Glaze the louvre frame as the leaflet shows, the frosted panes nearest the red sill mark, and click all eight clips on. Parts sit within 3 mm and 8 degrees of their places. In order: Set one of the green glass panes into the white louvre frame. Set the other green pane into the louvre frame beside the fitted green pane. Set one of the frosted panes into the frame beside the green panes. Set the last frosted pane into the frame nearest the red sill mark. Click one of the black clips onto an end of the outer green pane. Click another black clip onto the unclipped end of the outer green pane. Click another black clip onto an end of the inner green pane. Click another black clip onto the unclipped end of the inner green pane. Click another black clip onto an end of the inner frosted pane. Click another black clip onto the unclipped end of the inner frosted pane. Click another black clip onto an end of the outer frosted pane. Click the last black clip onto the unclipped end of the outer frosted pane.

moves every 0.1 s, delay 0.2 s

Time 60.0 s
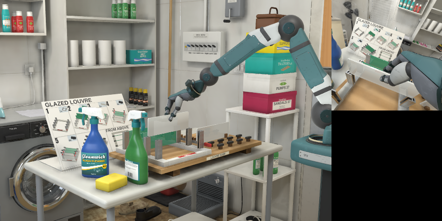C509 R505576671464590476435494576001t515538624i521553626m505554625e615485637

hold
R500496499
R500493499
R501492499
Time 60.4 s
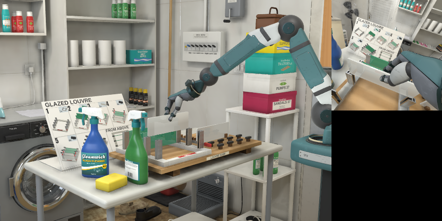C509 R505576671464590476435494576001t515538624i521553626m505554625e614485637

R501492500
R500494500
hold
R500498500
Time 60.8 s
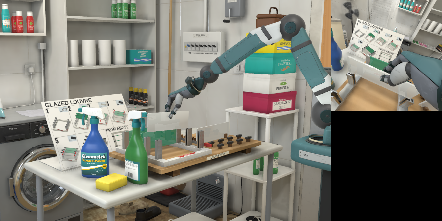C509 R505573671464590476435494576001t515538624i521553626m505554625e616484636

hold
hold
hold
R501499500
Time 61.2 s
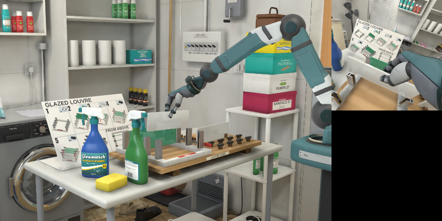C509 R505572671464590476435494576001t515538624i521553626m505554625e616484636

R503499500
R503501500
R501503500
R500506500
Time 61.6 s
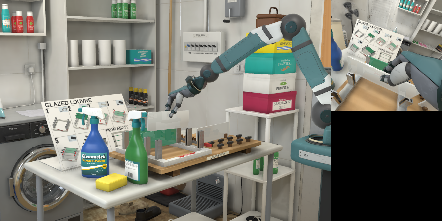C509 R505572671464590476435494576001t515538624i521553626m505554625e616484636

R500506500
hold
R501501500
hold
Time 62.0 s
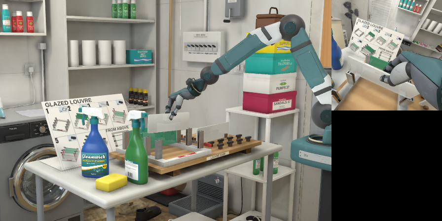C509 R505574671464590476435494576001t515538624i521553626m505554625e616485636

R500500500
R500500500
hold
hold
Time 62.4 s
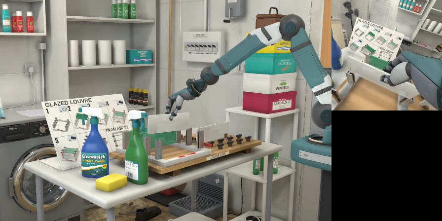C509 R505575671464590476435494576001t515538624i521553626m505554625e615485636

hold
R500502500
R500505501
R501507501500500499500
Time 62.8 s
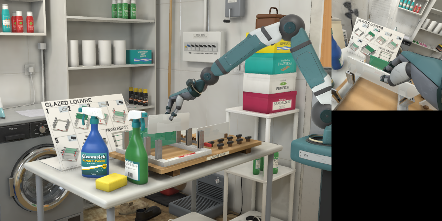C509 R505575671464590476435494576001t515538624i521553626m505554625e615485636

R501506501
R501506501
R501506501
R500507500
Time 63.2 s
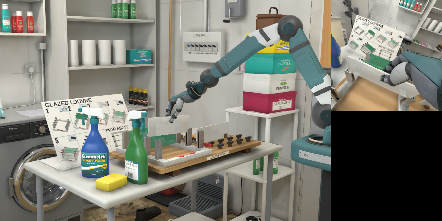C509 R506578672465591476435495576001t515538624i521553626m505554625e614485637

R500509500
R500513499
R500517499
R500520499
